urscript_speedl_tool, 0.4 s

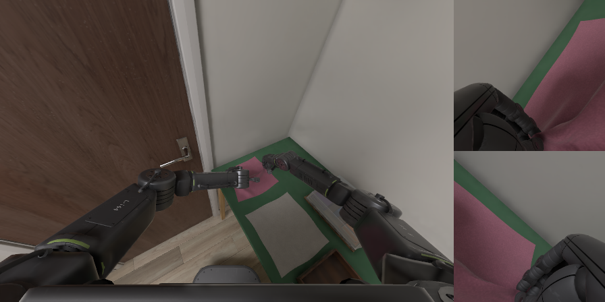R 211 680 475, 3 100 3, -39 -1 92, 0, tips 14 36 102, 17 48 106, 3 46 105, -10 41 102, -24 74 92. L 39 679 399, -3 100 1, 19 1 -98, 0, tips 15 -39 102, 17 -49 106, 4 -46 105, -11 -41 102, -23 -42 92. Base. Head 0 49. Camera 719, 0 75 66, 100 0 0

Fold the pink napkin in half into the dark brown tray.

speedl(in_tool([-0.004, 0.003, -0.176, -0.15, 0.00, 0.03]), a=5) # right
rq_move(254) # right
set_thumb([0.000, 0.000, 0.000]) # right
set_index([0.001, -0.003, -0.001]) # right
set_middle([0.000, 0.000, 0.000]) # right
set_ring([0.000, -0.003, 0.000]) # right
set_little([0.000, 0.000, 0.000]) # right
speedl(in_tool([-0.002, -0.003, -0.174, 0.19, 0.33, -0.01]), a=5) # left
rq_move(255) # left
set_thumb([0.000, 0.000, 0.000]) # left
set_index([0.000, 0.000, 0.000]) # left
set_middle([0.000, 0.000, 0.000]) # left
set_ring([0.000, 0.000, 0.000]) # left
set_little([0.000, 0.000, 0.000]) # left
set_base([0.000, 0.000, 0.000])
set_head([0.00, 0.00])
